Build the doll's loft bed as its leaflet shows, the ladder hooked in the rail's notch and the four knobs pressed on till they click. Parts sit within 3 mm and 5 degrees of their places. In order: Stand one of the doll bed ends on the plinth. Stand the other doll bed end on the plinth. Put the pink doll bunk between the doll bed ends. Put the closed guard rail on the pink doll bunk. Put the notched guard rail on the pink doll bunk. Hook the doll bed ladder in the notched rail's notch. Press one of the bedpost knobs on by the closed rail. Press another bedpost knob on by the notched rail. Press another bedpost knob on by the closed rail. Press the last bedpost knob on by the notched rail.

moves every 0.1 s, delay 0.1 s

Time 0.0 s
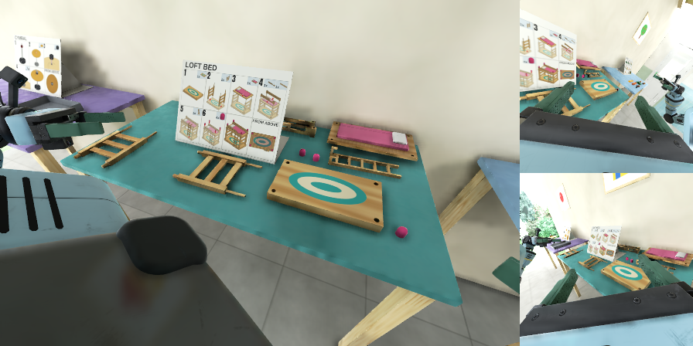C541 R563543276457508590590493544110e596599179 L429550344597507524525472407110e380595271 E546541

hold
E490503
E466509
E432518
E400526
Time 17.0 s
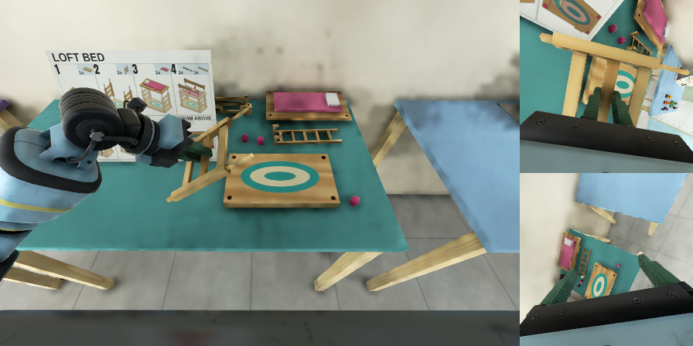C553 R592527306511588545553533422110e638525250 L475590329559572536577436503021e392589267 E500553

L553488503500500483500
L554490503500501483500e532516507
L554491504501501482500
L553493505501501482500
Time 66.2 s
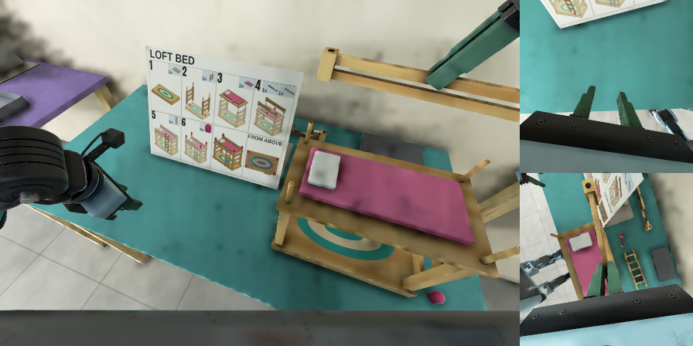C553 R555536312466593517542499591006e630517261 L430600305498594534575524439040e363555251 E500553

R502510499501493502500
R499522500499495499500
R497528502498497497500
R497527502498498498500
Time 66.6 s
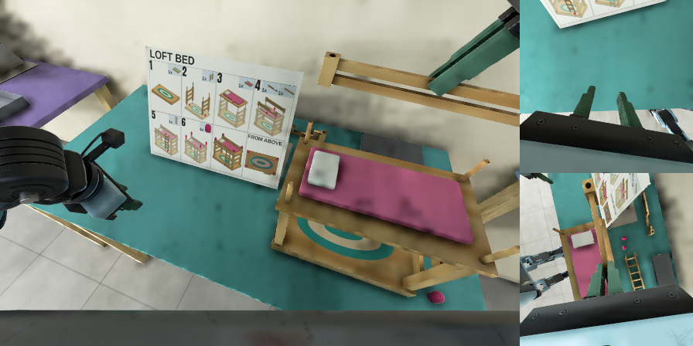C553 R555541312463592514534499594006e631521261 L430600305498594534575524439040e363555251 E500553

R498522501499499499500
R500516500
R500511499
R500507500
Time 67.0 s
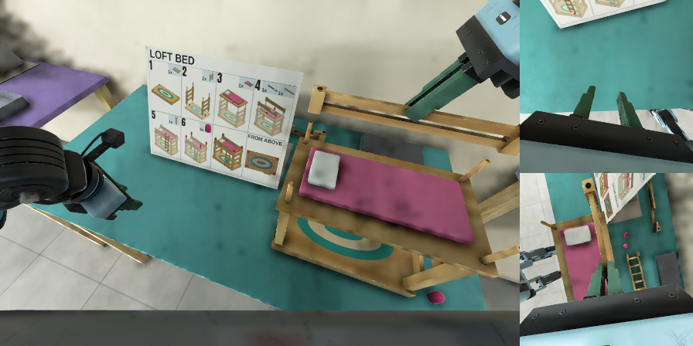C553 R554549312465593512532500595006e632524261 L430600305498594534575524439040e363555251 E500553

R500504500
R500502500
hold
hold
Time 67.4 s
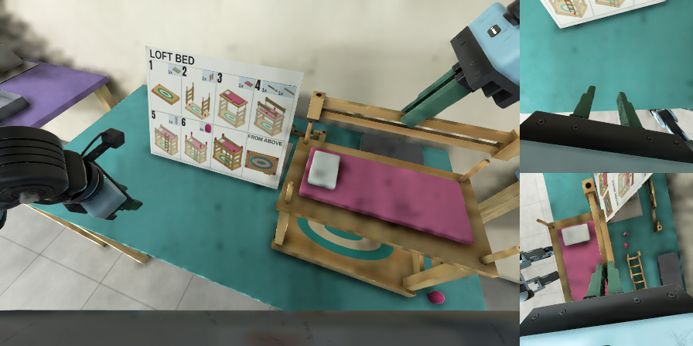C553 R554551312465593513533500595006e632525261 L430600305498594534575524439040e363555251 E500553

hold
R500505501499500500500
R499510501
R499511501
R500508501e501499498
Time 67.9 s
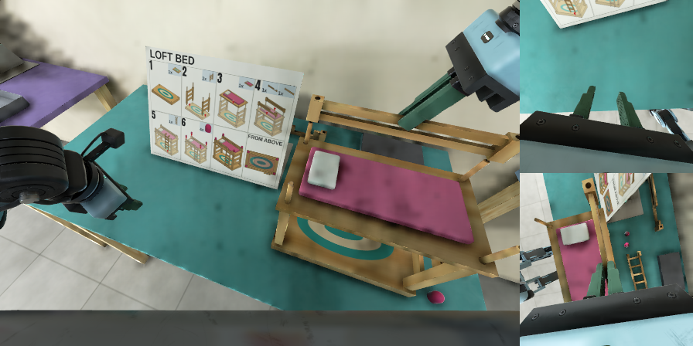C553 R554554312465593512533501595006e632526261 L430600305498594534575524439040e363555251 E500553

R500506501
R500503500
R500502500
hold
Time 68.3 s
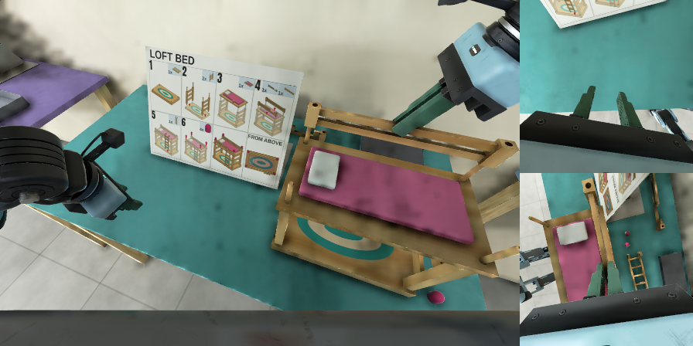C553 R554556313465593512533500595006e633526261 L430600305498594534575524439040e363555251 E500553

hold
hold
R500506500
R500514500
